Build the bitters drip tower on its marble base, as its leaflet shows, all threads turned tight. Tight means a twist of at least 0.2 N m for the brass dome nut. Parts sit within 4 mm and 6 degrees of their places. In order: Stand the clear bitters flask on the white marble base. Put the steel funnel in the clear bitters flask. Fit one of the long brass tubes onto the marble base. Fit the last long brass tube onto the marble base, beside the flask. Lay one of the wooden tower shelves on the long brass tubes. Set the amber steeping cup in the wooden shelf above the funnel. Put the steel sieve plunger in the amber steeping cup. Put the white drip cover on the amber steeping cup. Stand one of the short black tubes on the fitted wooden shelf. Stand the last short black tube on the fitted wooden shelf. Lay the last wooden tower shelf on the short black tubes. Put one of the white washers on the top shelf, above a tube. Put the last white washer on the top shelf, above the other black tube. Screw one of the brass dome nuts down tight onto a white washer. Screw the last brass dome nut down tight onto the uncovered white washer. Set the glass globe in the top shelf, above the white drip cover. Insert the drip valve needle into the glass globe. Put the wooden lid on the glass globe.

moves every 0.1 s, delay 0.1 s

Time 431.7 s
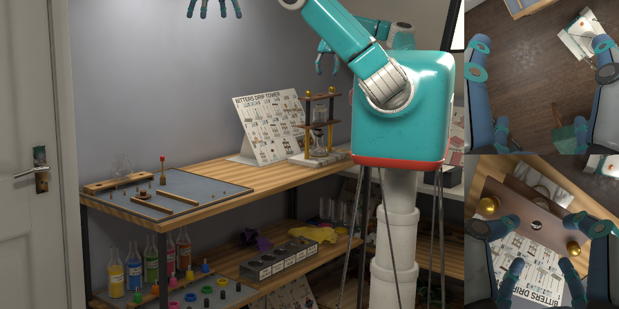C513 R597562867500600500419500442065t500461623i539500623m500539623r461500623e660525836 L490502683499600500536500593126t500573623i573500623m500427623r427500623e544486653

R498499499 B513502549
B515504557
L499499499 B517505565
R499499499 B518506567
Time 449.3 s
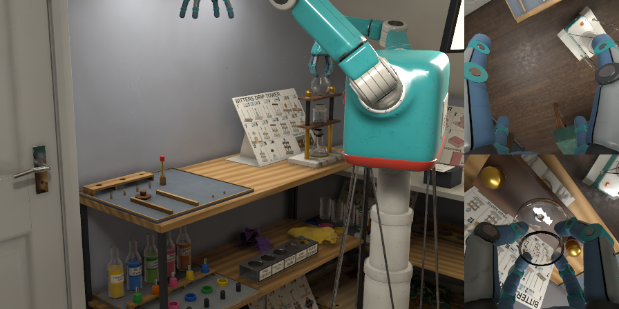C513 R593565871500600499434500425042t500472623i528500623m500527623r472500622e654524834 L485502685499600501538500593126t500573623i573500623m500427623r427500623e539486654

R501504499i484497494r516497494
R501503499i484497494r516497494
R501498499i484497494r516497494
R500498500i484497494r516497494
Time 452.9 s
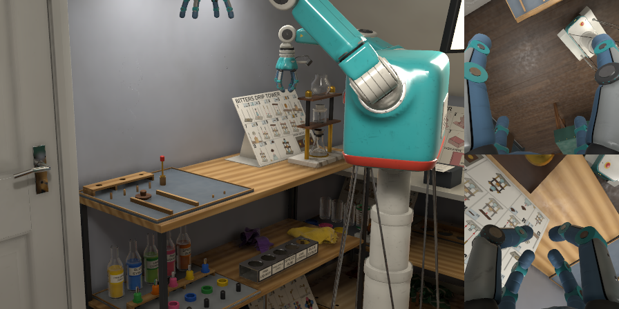C513 R555580851500600499434499424028t500478622i520500622m500519622r479500622e625532836 L485502685499600501538500593126t500573623i573500623m500427623r427500623e539486654

R472525485t500499500
R481517489
R490509493
R497503497
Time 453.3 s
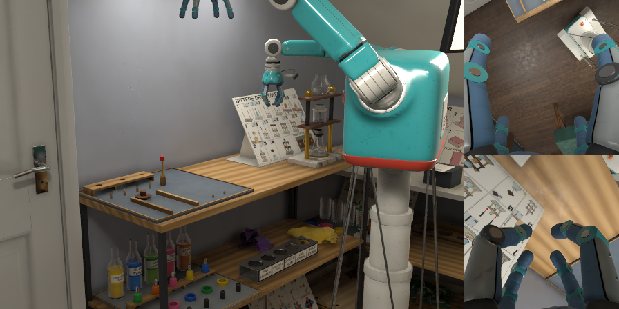C513 R542591845500600499434500424034t500476623i523500623m500524623r477500623e614538834 L484502685499600501538500593126t500573623i573500623m500427623r427500623e539486654

hold
hold
hold
hold
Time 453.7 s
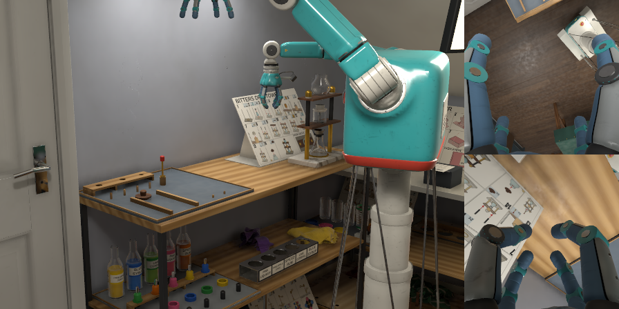C513 R541592845500600499434499425034t500476623i523500623m500524623r477500623e613539833 L485502685499600501538500593126t500573623i573500623m500427623r427500623e539486654

hold
R502498500
hold
R501498500
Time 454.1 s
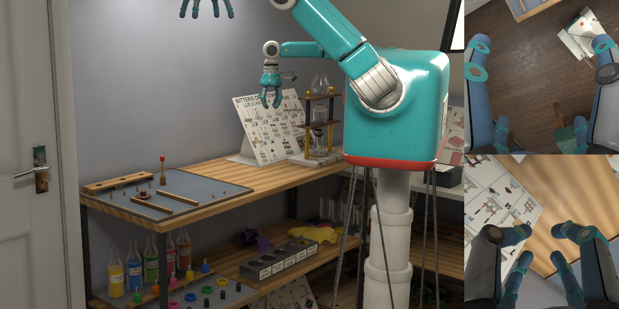C513 R541592845500600499434499425034t500476623i523500623m500524623r477500623e613538833 L485502685499600501538500593126t500573623i573500623m500427623r427500623e539486654

hold
hold
B500500501
B502500508
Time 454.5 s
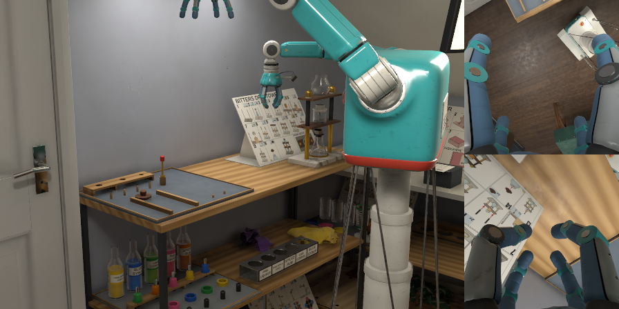C513 R541592845500600499434499425034t500476623i523500623m500524623r477500623e613538833 L485502685499600501538500593126t500573623i573500623m500427623r427500623e539486654

B505500520
R500499499 L500499499 B507501535
R499499498 L500499498 B509502548
L500499498 B512503557
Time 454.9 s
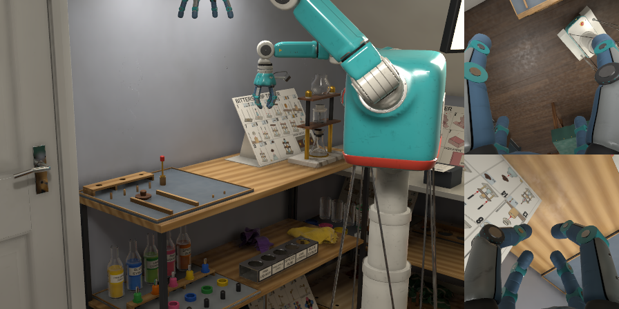C513 R532592842500600499438499421034t500476623i523500623m500524623r477500623e604538834 L484502679499600500533500594126t500573623i573500623m500427623r427500623e539486651

R499499499 B514505564
R499499500 L500499499 B516507570
L500499498 B517509569
B517512562
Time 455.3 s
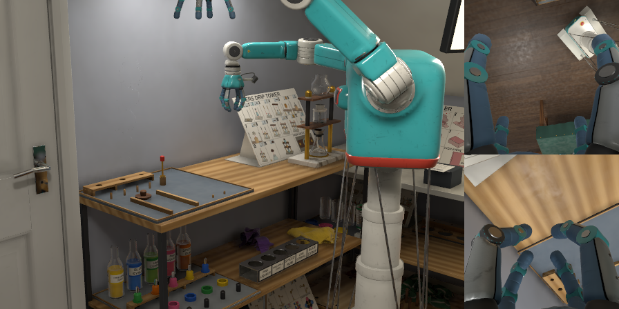C513 R499592824500600499456499410034t500476623i523500623m500524623r477500623e570538830 L485502655499600500513500599126t500573623i573500623m500427623r427500623e545485638

B517515554
B516517548
B515520542
B514522535
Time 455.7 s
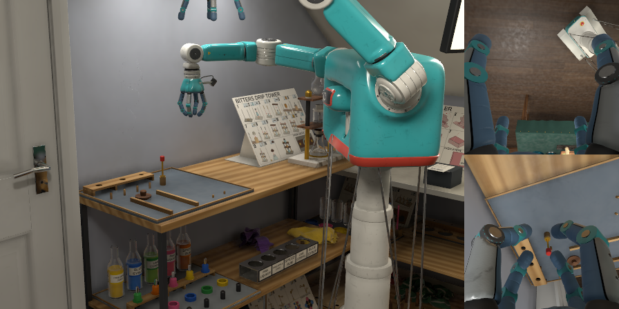C513 R464592795500600499478499402034t500476623i523500623m500524623r477500623e533538819 L491502627499600500489500599126t500573623i573500623m500427623r427500623e553485625

L500499500 B512524526
Re501495500 B509525515
R502499502 L501498502 B506527502
B502528491
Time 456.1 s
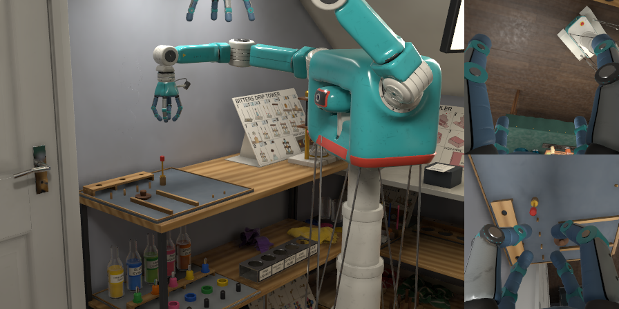C513 R446592774501600500492500400034t500476623i523500623m500524623r477500623e510538807 L495502612499600500475500597126t500573623i573500623m500427623r427500623e558486619

R504498502
hold
R501498499
hold
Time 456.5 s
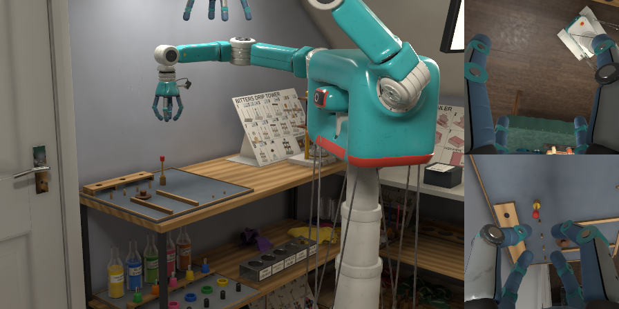C513 R448592777500600499490499400034t500476623i523500623m500524623r477500623e512537809 L494502614499600500477500597126t500573623i573500623m500427623r427500623e556486620

hold
hold
hold
hold
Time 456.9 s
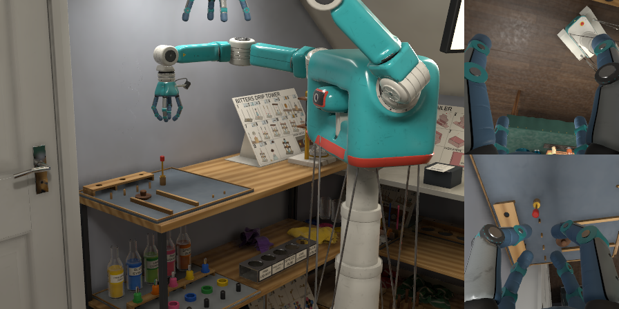C513 R447592777501600499490499400034t500476623i523500623m500524623r477500623e512537809 L493502614499600500477500597126t500573623i573500623m500427623r427500623e556486620

hold
R499505500 B500500500
R497513500
R493526499
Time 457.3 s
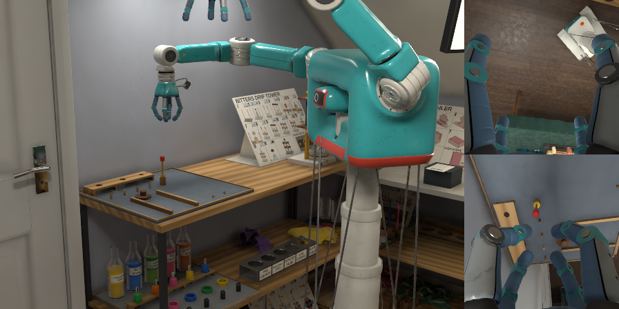C513 R447593777500600499490499401034t500476623i523500623m500524623r477500623e512538809 L493502614499600500477500597126t500573623i573500623m500427623r427500623e555486620

R491535500500501500500
R491540499
R491540499500501501500
R494530499
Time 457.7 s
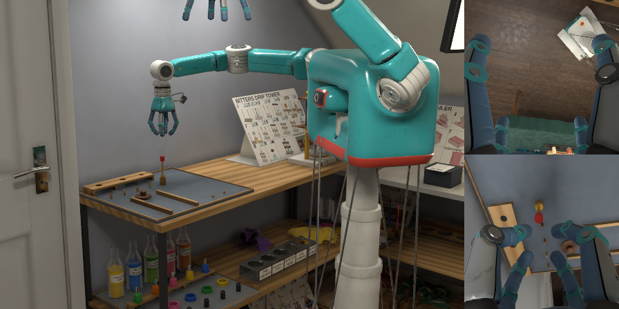C513 R443607777501600499489499401034t500476623i523500623m500524623r477500623e509545804 L493502614499600500477500597126t500573623i573500623m500427623r427500623e555486620

R499518500
R501507501
R502501501
hold
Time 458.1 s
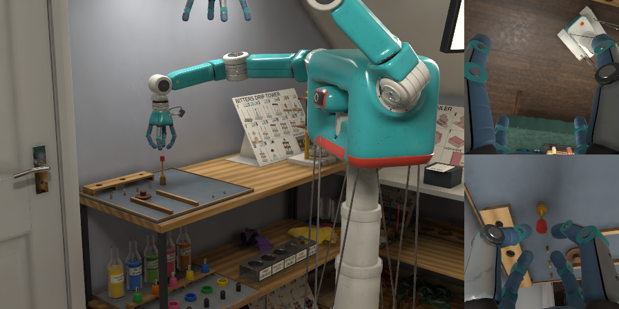C513 R441617776500600499489499401034t500476623i523500623m500524623r477500623e508550802 L493502614499600500477500597126t500573623i573500623m500427623r427500623e556486620

hold
hold
hold
R501502500
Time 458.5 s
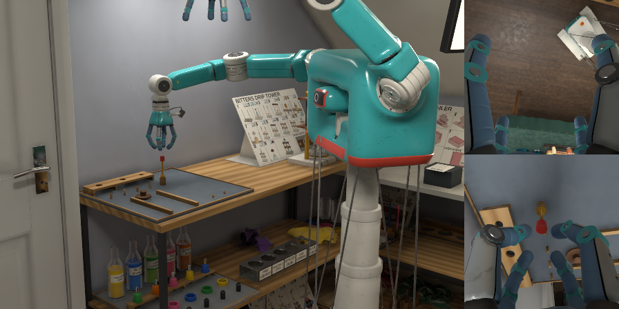C513 R441617776500600499489499401034t500476623i523500623m500524623r477500623e508550802 L493502614499600500477500597126t500573623i573500623m500427623r427500623e556486620

R501508500501500500500
R501514500
R501516500t500504500i496500500m500496500r504500500
R501514500t500505500i495500500r505500500
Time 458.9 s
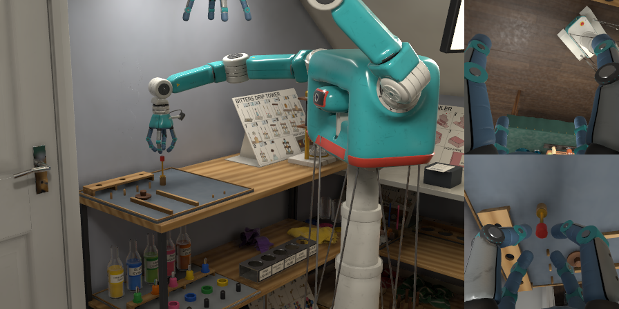C513 R441621776500600500489500401034t500476623i523500623m500524623r477500623e507552801 L493502614499600500477500597126t500573623i573500623m500427623r427500623e556486620

R501509500t500505500i495500500m500496500
R501504500t500505500i495500500m500495500r505500500
Rt500505500i495500500m500495500r505500500
Rt500505500i495500500m500495500r505500500
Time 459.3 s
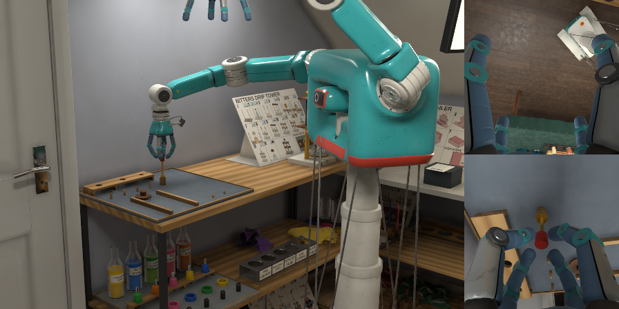C513 R441626776500600500489500401024t500482623i518500623m500520623r481500623e507554801 L493502614499600500477500597126t500573623i573500623m500427623r427500623e556486620

Rt500505500i494500500m500495500r505500500
Rt500505500i494500500m500495500r505500500
Rt500505500i494500500m500495500r505500500
Rt500502499i496500498m500497499r503500499
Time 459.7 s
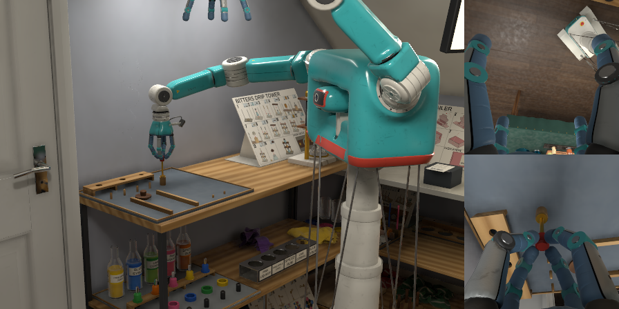C513 R441626776500600500489500401014t500487624i513500624m500515623r486500624e507554801 L493502614499600500477500597126t500573623i573500623m500427623r427500623e556486620

Rt500505496i491500494m500492495r509500495
Rt500509494i486500491m500486492r514500491
Rt500511494i484500491m500485492r516500491
Rt500510495r515500492
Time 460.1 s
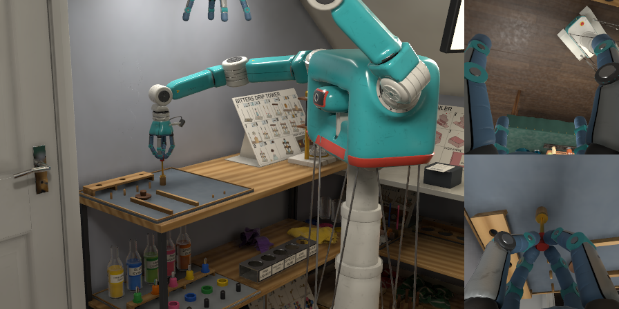C513 R441626776500600500489500401011t500489623i512500623m500513623r488500623e507554801 L493502614499600500477500597126t500573623i573500623m500427623r427500623e556486620

Ri485500492r514500492
R501495500
R501488500
R502477500
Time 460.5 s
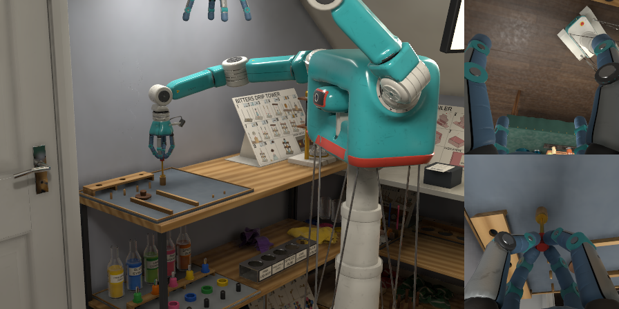C513 R442626776500600500489500401010t500489623i512500623m500513623r488500623e507554801 L493502614499600500477500597126t500573623i573500623m500427623r427500623e556486620

R505466501
R510458502
R516457503500501500500
R523457504
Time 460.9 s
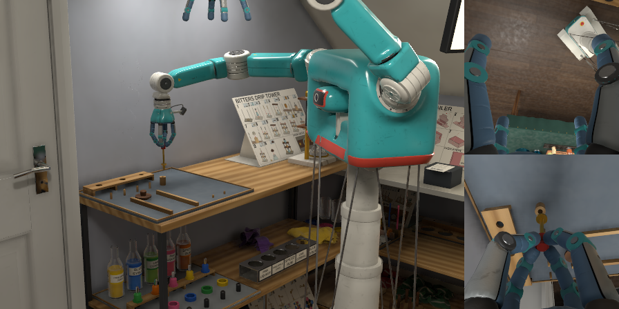C513 R443613776500600500489500401010t500489623i512500623m500513623r488500623e509547805 L493502614499600500477500597126t500573623i573500623m500427623r427500623e556486620

R530458505
R535458506
R537457506
R536459505500501500500
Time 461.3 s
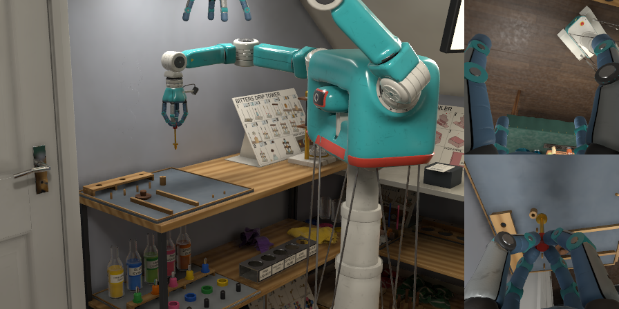C513 R455595778500600500488500401010t500489623i512500623m500513623r488500623e517537816 L493502614499600500477500597126t500573623i573500623m500427623r427500623e556486620

R533463505
R527470504
R518479503500500499500
R510488502
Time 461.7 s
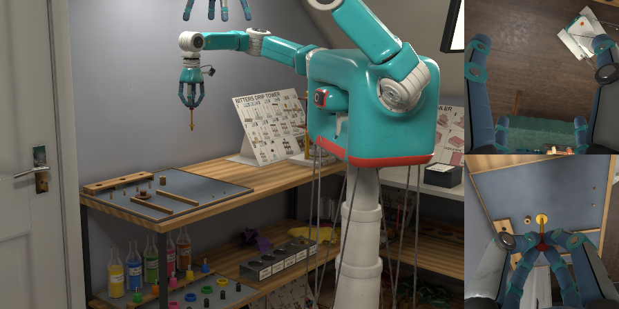C513 R469580780499600500487500401010t500489623i512500623m500513623r488500623e527529824 L494502614499600500477500597126t500573623i573500623m500427623r427500623e556486620

hold
hold
hold
hold
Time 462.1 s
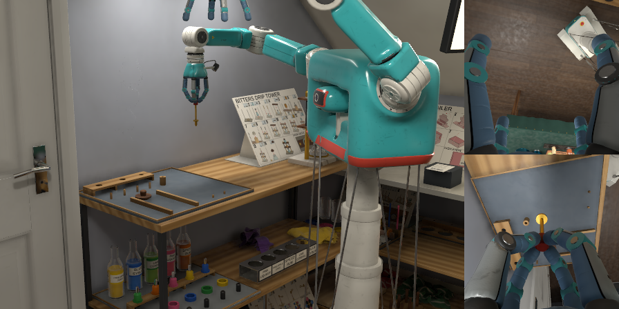C513 R471577780500600501487501401010t500489623i512500623m500513623r488500623e528528825 L493502614499600500477500597126t500573623i573500623m500427623r427500623e556486620

hold
R501499499
hold
hold
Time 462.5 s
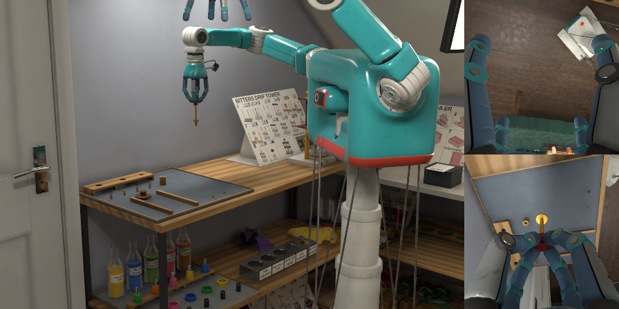C513 R472577780500600501487501401010t500489623i512500623m500513623r488500623e528528825 L494502614499600500477500597126t500573623i573500623m500427623r427500623e556486620

hold
B499500497
B495500488
B490500473
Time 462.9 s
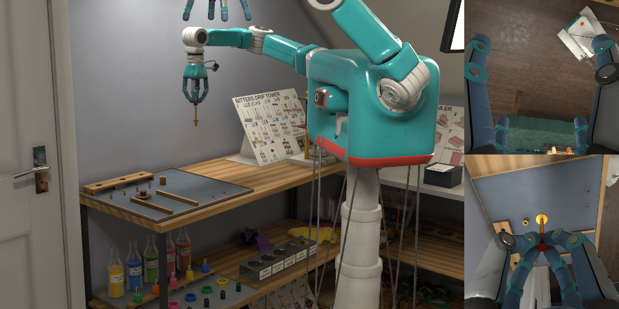C513 R472577780500600501487501401010t500489623i512500623m500513623r488500623e528528825 L493502614499600500477500597126t500573623i573500623m500427623r427500623e556486620

L504497502 B486500460
R504497503 L504497503 B482499449
B478497439
B475496428
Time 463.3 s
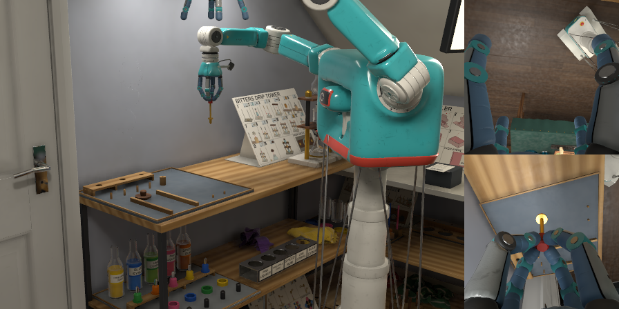C513 R487577793500600501477501403010t500489623i512500623m500513623r488500623e547528831 L492502625499600500487500599126t500573623i573500623m500427623r427500623e554486625

R501499500 L500499500 B474495417
B473494408
R501499501 B473493402
R501499501 L500499501 B475491403
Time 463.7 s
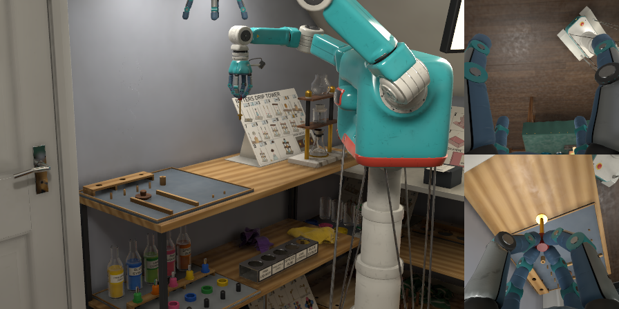C513 R515577811500600500461501408010t500489623i512500623m500513623r488500623e581528838 L492502644499600500504500600126t500573623i573500623m500427623r427500623e553486634

L500499500 B478489408
B480488417
R499499499 B484486428
B488484441
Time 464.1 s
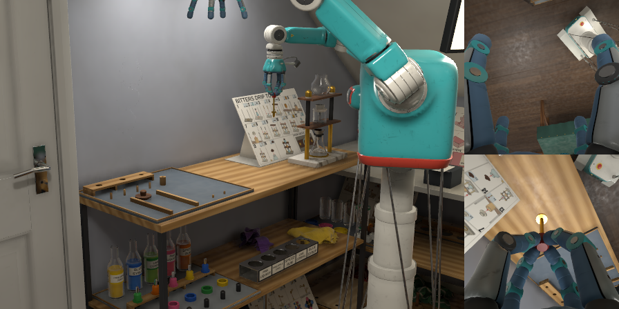C513 R546577825500600500445500416010t500489623i512500623m500513623r488500623e616528840 L493502666499600500522500598126t500573623i573500623m500427623r427500623e551486644

R499499500 L499499500 B492483461
L499499499
R498499499
R499499499 L501498498
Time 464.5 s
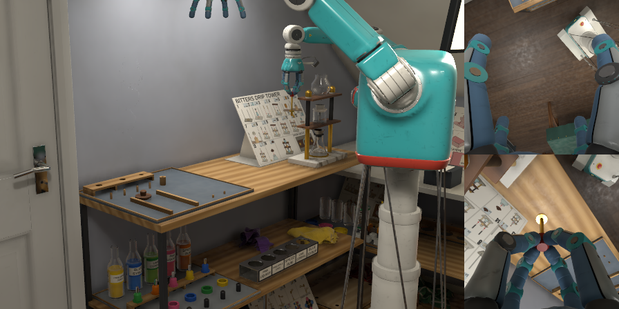C513 R561577832500600500437500423010t500489623i512500623m500513623r488500623e633528839 L492502679499600500532500595126t500573623i573500623m500427623r427500623e548486651

hold
hold
hold
hold
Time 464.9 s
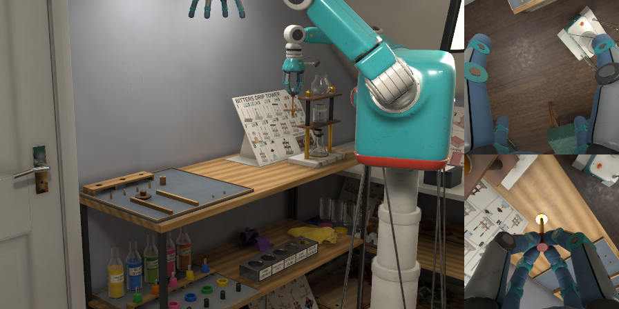C513 R562577832500600500436501423010t500489623i512500623m500513623r488500623e633528839 L492502679499600500532500595126t500573623i573500623m500427623r427500623e547486651

R501492500 B500500500
R503484502
R507474509
R515466515
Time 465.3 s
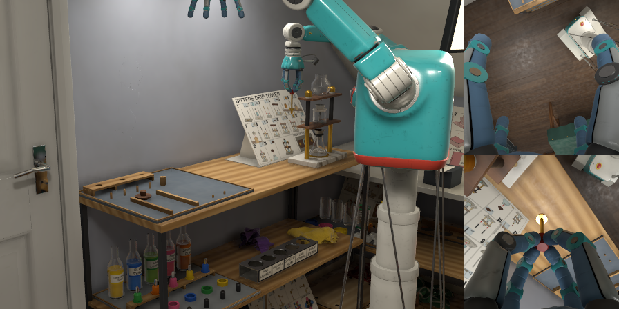C513 R560574832500600500437501423010t500489623i512500623m500513623r488500623e632527839 L491502679499600500532500595126t500573623i573500623m500427623r427500623e547486651

R523461523500501500500 L504497499
R525462529
R525463532
R525464532
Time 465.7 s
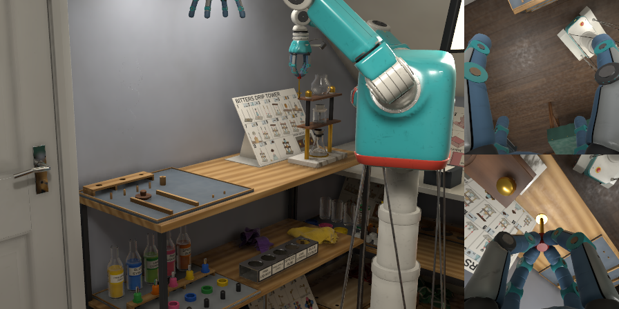C513 R569559841500600500436500423010t500489623i512500623m500513623r488500623e639523838 L492502679499600501532500595126t500573623i573500623m500427623r427500623e547486651

R526463532500501500500
R527464531
R524468528e504487496
R519472525e503480493
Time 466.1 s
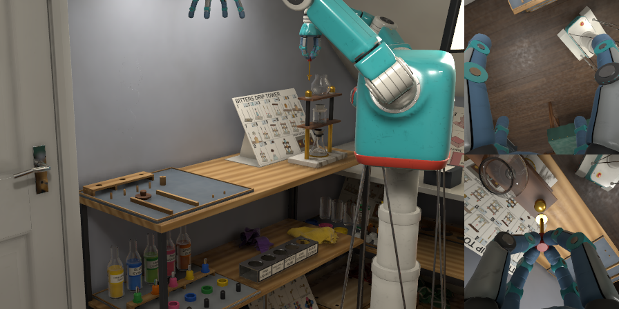C513 R581544855500600500435500424010t500489623i512500623m500513623r488500623e644520837 L492502679499600500532500595126t500573623i573500623m500427623r427500623e547486651

R518475523e503478492
R519480522501501499500e503482493
R518490520e504489495 L502498499
R512504515
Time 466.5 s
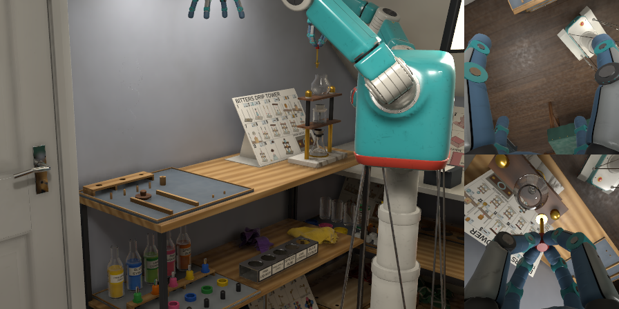C513 R589534866501600500435500424010t500489623i512500623m500513623r488500623e645512834 L491502679499600500532500595126t500573623i573500623m500427623r427500623e547486651

R507513509
R503514503
R502510500
R501504499
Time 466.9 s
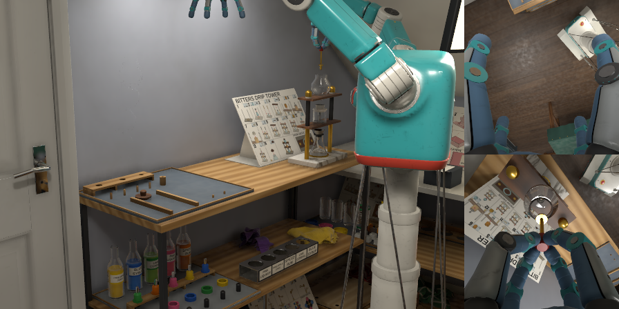C513 R593538870501600500435501424010t500489623i512500623m500513623r488500623e648512834 L492502679499600500532500595126t500573623i573500623m500427623r427500623e547486651

hold
hold
R501503500500500501500
R503508501
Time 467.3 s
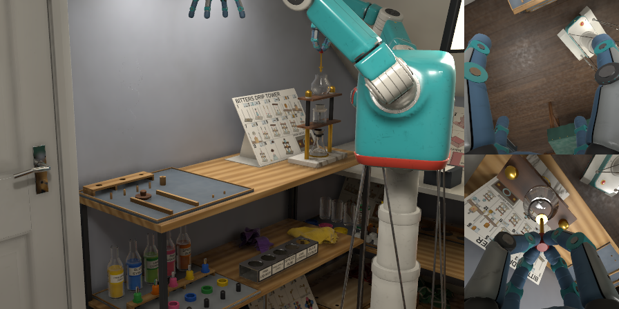C513 R593539870501600500435501424010t500489623i512500623m500513623r488500623e649513835 L492502679499600500532500595126t500573623i573500623m500427623r427500623e547486651

R504516502499500501500
R504523502499500502500
R503527501
R502527500
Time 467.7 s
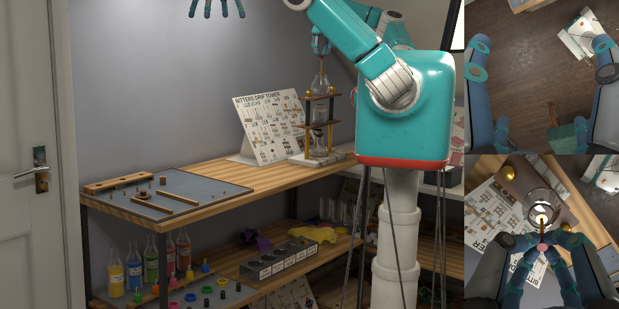C513 R593546871499600499435499424010t500489623i512500623m500513623r488500623e652516835 L492502679499600500532500595126t500573623i573500623m500427623r427500623e547486651

R501524500
R500520500
R500515500
R501509500
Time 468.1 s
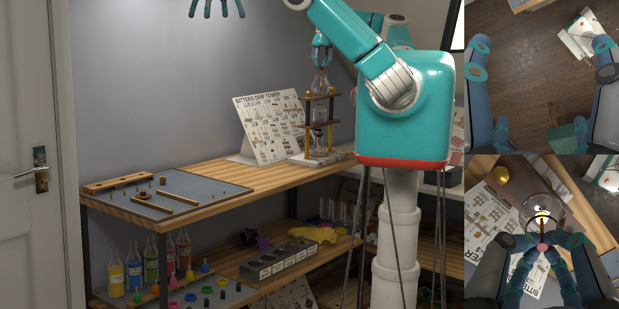C513 R594558871499600499435499424010t500489623i512500623m500513623r488500623e655518836 L492502679499600500532500595126t500573623i573500623m500427623r427500623e547486651

R501503499
R501500499
hold
hold
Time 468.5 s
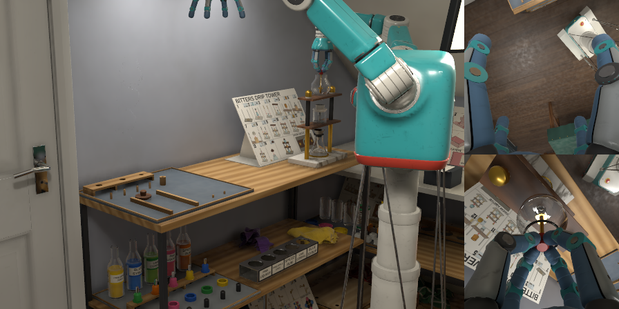C513 R594560871499600499434499424010t500489623i512500623m500513623r488500623e656519836 L492502679499600500532500595126t500573623i573500623m500427623r427500623e547486651

R501499500500500501500
R502500500499500502500
R502502500
R502503499
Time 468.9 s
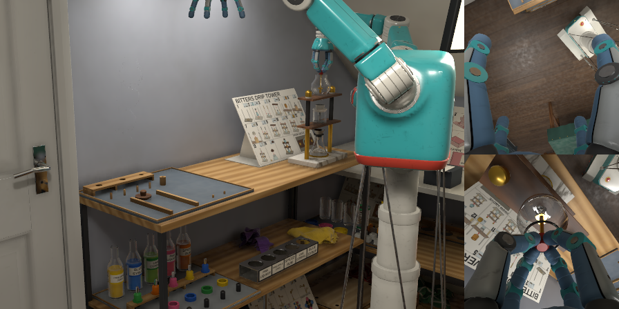C513 R594561871497600499434497424010t500489623i512500623m500513623r488500623e657519836 L492502679499600500532500595126t500573623i573500623m500427623r427500623e547486651

R501503499
R501502500
R501502500
R501502500
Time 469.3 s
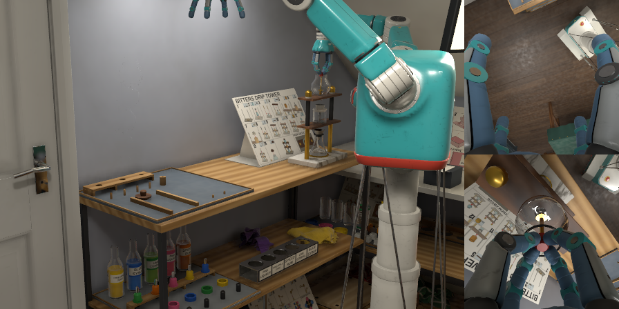C513 R594563871497600498435497424010t500489623i512500623m500513623r488500623e657519836 L492502679499600500532500595126t500573623i573500623m500427623r427500623e547486651

R501502500
hold
hold
hold
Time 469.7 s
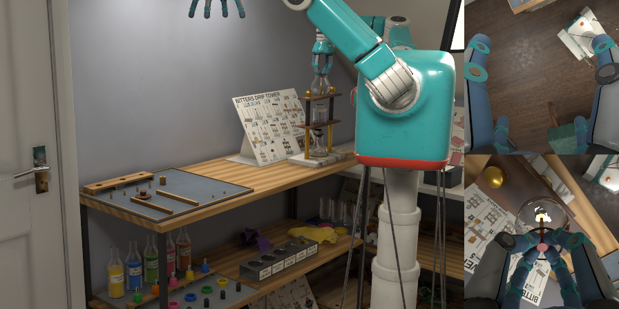C513 R594564871497600498435497424010t500489623i512500623m500513623r488500623e657520836 L492502679499600500532500595126t500573623i573500623m500427623r427500623e547486651

Rt500505497i493500496m500492496r507500496
Rt500499500i499500500m500499500r501500500
Rt500498500i502500500m500502500r499500500
Rt500497500i503500500m500503500r497500500
